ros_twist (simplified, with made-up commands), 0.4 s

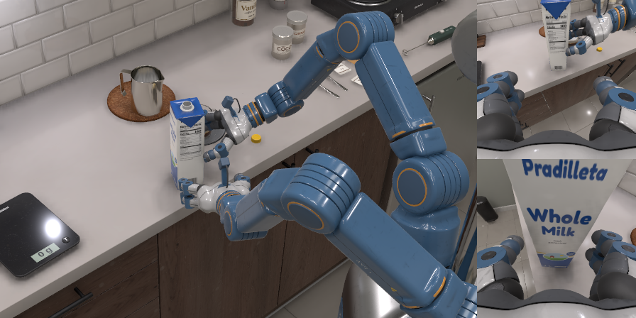R 500 -461 1028, 86 33 -39, 36 -93 0, 89, tips 0 -56 116, 15 56 118, -15 55 118. L 465 -241 1084, 34 -85 -39, -93 -37 0, 100, tips 0 62 116, 15 -61 117, -15 -60 118. Camera 396 1005 2240, 1 -76 -65, -100 -5 4

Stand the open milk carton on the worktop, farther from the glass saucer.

right_twist: {linear: {x: 0.061, y: 0.024, z: -0.005}, angular: {x: 0.00, y: 0.00, z: 0.00}}
right_gripper: {position: 0.085}
right_thumb: {thumb_x: 0.000, thumb_y: 0.005, thumb_z: 0.001}
right_index: {index_x: 0.000, index_y: 0.001, index_z: -0.002}
right_middle: {middle_x: 0.000, middle_y: -0.003, middle_z: 0.001}
left_twist: {linear: {x: 0.000, y: 0.000, z: 0.000}, angular: {x: 0.00, y: 0.00, z: 0.00}}
left_gripper: {position: 0.100}
left_thumb: {thumb_x: 0.000, thumb_y: 0.000, thumb_z: 0.000}
left_index: {index_x: 0.000, index_y: 0.000, index_z: 0.000}
left_middle: {middle_x: 0.000, middle_y: 0.000, middle_z: 0.000}
